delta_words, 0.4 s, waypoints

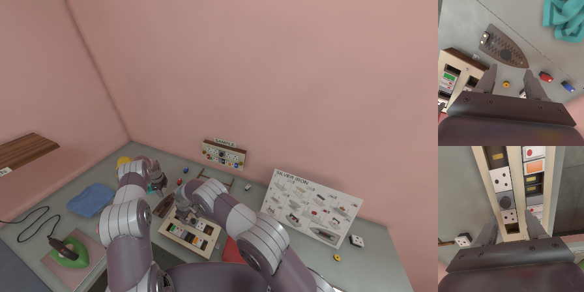R -167 796 365, -1 100 0, -40 0 -92, 58. L -343 783 516, 0 100 1, -1 -1 100, 58. Base. Camera 914, 0 64 77, 100 0 0

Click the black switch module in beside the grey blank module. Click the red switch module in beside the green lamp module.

R right 50 up 16 near 47 cw 1 close 1 L tipaway 0 B499500500
